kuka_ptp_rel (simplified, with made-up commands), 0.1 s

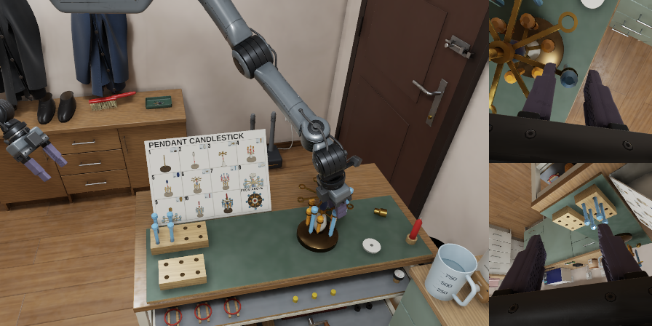R joints 12 55 -52 111 -37 -17 36, 349 -147 299, 21 57 -79, -94 34 0, 60. L joints 29 32 10 32 -11 -67 -84, 449 675 229, -12 28 -95, 93 37 -1, 34. Torso joints 772. Base. Camera 1217 373 1016, -78 3 -63, 3 100 2

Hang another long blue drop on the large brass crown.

R: PTP_REL {A1 -0.10, A2 -0.01, A3 -0.05, A4 -0.18, A5 0.14, A6 0.08, A7 -0.19}
L: PTP_REL {A1 -2.53, A2 -1.36, A3 2.34, A4 5.98, A5 1.64, A6 -3.79, A7 -1.78}
SET_torso({t1 1.3})
